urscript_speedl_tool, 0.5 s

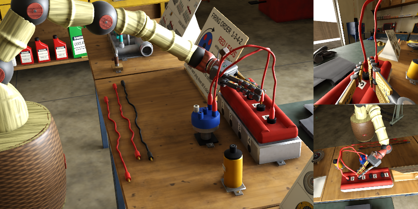R 296 779 1527, 71 24 -67, -68 -3 -73, 15. Camera 951, -3 47 88, 100 6 0

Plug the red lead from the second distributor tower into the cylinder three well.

speedl(in_tool([-0.021, 0.000, 0.005, 0.00, 0.00, 0.00]), a=5)
rq_move(255)
